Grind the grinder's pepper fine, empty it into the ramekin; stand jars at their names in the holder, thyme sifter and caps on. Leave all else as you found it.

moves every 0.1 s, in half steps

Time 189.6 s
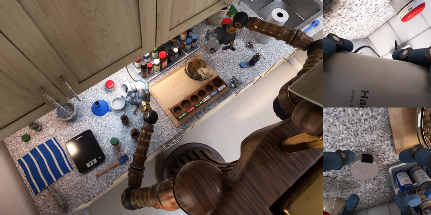C570 R594798473480597516412475541105t500438679i562500678m500562678r437500679e693714403 L458803397458533584414516451072t500548675i567502677m495456676r476499675e469780234

R479452411514466528500e567520429 Lt498481494
R463456413510468524500e544518447 Lt498482494
R454460415506470518500e524512469 Lt498482494
R442462421503474512500e506504492 Lt498482494
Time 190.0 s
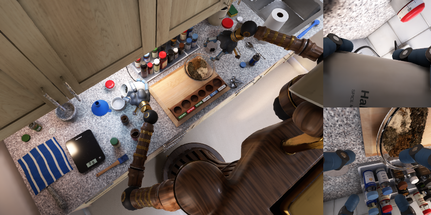C570 R585788452459590516411457514105t500438679i562500678m500562678r437500679e704717390 L458803396458533584414516451072t500548675i567502677m495456676r476499675e469781234

R434464424501480509500e489500511 Lt498481494
R427466427498484506500 Lt498481494
R425468431496484500500 Lt498482494
R422470432496486498500 Lt498482494
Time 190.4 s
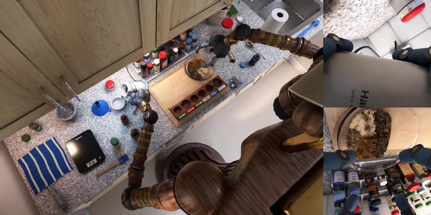C570 R569781437455589510411455504105t500438679i562500678m500562678r437500679e700717395 L458803397458533584414516451072t500548675i567502677m495456676r476499675e469780234

R420470433496490498500e443492556 Lt498482494
R420472433494490498500e436490559 Lt498481494m510539481
R421474436495490496500e428490561 Lt498481494
R422474434495492496500e421494558 Lt498482494
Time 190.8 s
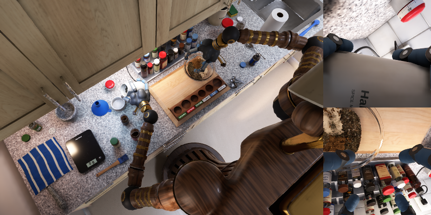C570 R551775424458590504409458499105t500438679i562500678m500562678r437500679e687714407 L458803397458533584415516451072t500548675i567502677m495456676r475499675e469781234

R421474431497494497500e413492556 Lt498482494
R421474430497494497500e409488555 Lt498481494
R423476430498492495500 Lt498481494
R426476429500492496500 Lt498482494
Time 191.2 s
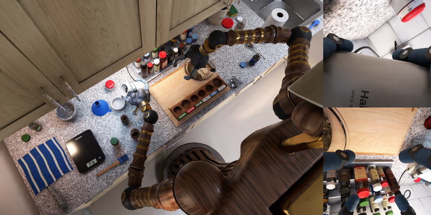C570 R534770409461592500408461495105t500438679i562500678m500562678r437500679e668712419 L458803397458533584415516451072t500548675i567502677m495456676r475499675e469781234

R426474425502492496500 Lt498482494
R428474424501492498500e396486536 Lt498481494
R429474422501492498500e391480532 Lt498481494
R432474421501492498500 Lt498482494
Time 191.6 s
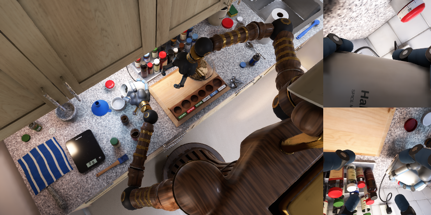C570 R521765395463593499407463491105t500438679i562500678m500562678r437500679e645708427 L458803397458533584415516451072t500548675i567502677m495456676r475499675e469781234

R434474420503492497500 Lt498482494
R436476421505490498500 Lt498481494
R437474419504490500500e388480507 Lt498481494
R439476418504490500500e389478500 Lt498482494
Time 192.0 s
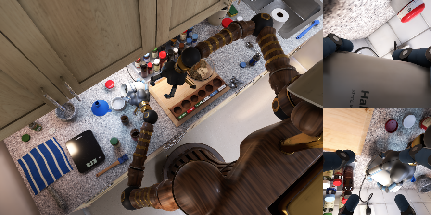C570 R504760376465594500408466482105t500438679i562500678m500562678r437500679e620705430 L458803396458533584415516451072t500548675i567502677m495456676r475499675e469781234

R441474418504490500500e391478495 Lt498482494
R441474418504488500500e394482489 Lt498481494
R440476420504488500500e391484480 Lt498481494
R440476422504488502500e399480477 Lt498482494
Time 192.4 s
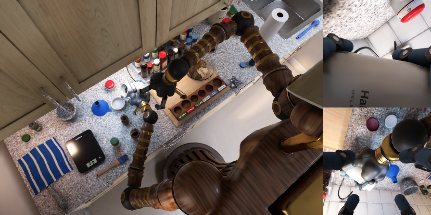C570 R491755359466594500409467474105t500438679i562500678m500562678r437500679e595700428 L458803396458533584415516451072t500548675i567502677m495456676r475499675e469781234

R437476423502488501500 Lt498482494
R441480429500488500500 Lt498481494
R447482440499488502500 Lt498481494
R460486457499490502500 Lt498481494
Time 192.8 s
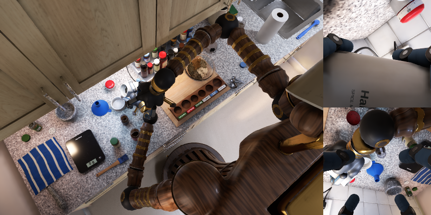C570 R478751344466594498412468465105t500438679i562500678m500562678r437500679e575696421 L457803396458533584415516451072t500548675i567502677m495456676r475499675e469781234

R475492472497494501500e470494485 Lt498482494
R488496486e486498492 Lt498482494
Lt498481494
Lt498481494
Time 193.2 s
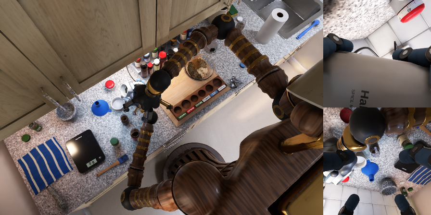C570 R475750342466594496412467464105t500438679i562500678m500562678r437500679e570695418 L458803396458533584414516451072t500548675i567502677m495456676r476499675e469780234

R504498500 Lt498481494
Lt498482494r529512484
Lt498482494
R504498500 Lt498481494
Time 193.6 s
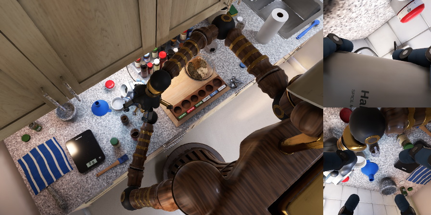C570 R475750342466594496413467464105t500438679i562500678m500562678r437500679e570696418 L457803396458533584415516451072t500548675i567502677m495456676r475499675e469780234

R506500501 Lt498481494
R506500501 Lt498481494
Lt498481494
R504498500 Lt498481494
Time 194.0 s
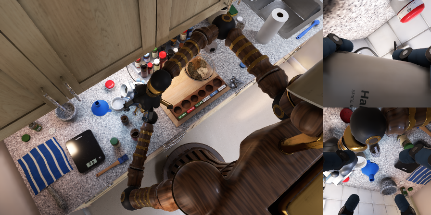C570 R475750342466594496413467464105t500438679i562500678m500562678r437500679e571696419 L457803396458533584414516451072t500548675i567502677m495456676r475499675e469780234

Lt498481494
Lt498481494
Lt498481494
Lt498481494
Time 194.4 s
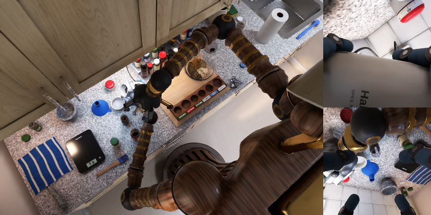C570 R475750342466594496413467464105t500438679i562500678m500562678r437500679e571696419 L457803396458533584414516451072t500548675i567502677m495456676r475499675e469780234

Lt498481494
Lt498481494
Lt498481494
Lt498481494
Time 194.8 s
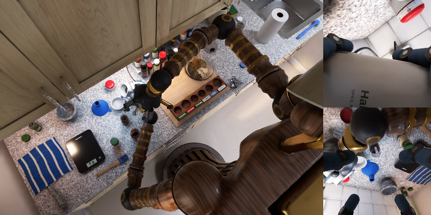C570 R475750342466594496413467464105t500438679i562500678m500562678r437500679e571696419 L457803396458533584414516451072t500548675i567502677m495456676r475499675e469780234

Lt498481494
Lt498481494
Lt498481494
Lt498481494
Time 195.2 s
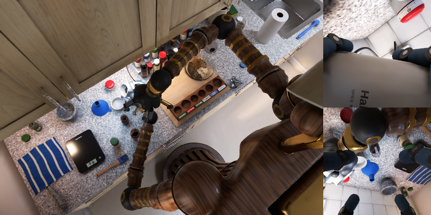C570 R475750342466594496413467464105t500438679i562500678m500562678r437500679e571696419 L457803396458533584415516451072t500548675i567502677m495456676r475499675e469780234

Lt498481494
L501496498500500496500t498481494
L498498499501498492500t498481494
L494502499505492483500t498482494
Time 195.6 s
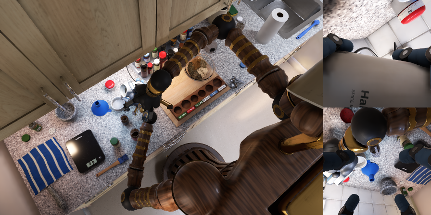C570 R475750342466594496413467464105t500438679i562500678m500562678r437500679e571696419 L457803396458534584416521450072t500548675i567502677m495456676r475499675e469780234

L492508499507488473500t498481494
L487508499510488467500t498481494
L487508501511486463500t498481494
L483506499511484463500t498481494
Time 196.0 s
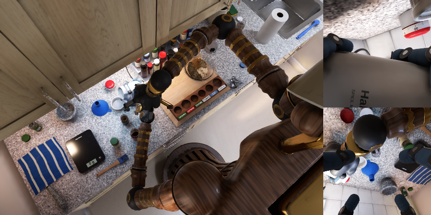C570 R475750342466594496413467464105t500438679i562500678m500562678r437500679e571696419 L453806397459537583429545445072t500548675i567502677m495456676r475499675e475784234

L486502498512486466500t498481494
L484496497513486471500t498481494
L484494497512488472500t498481494
L486492498511488474500t498481494
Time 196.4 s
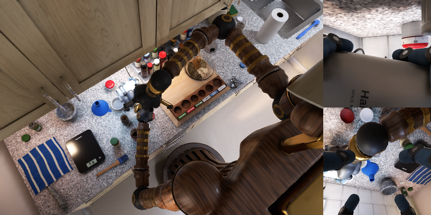C570 R475750342466594496413467464105t500438679i562500678m500562678r437500679e571696419 L449806397459538583447564445072t500548675i567502677m495456676r475499675e481787234

L486490498510488476500t498481494
L488490497509490478500t498481494
L491490496508492482500t498481494
L493490497507492483500t498481494
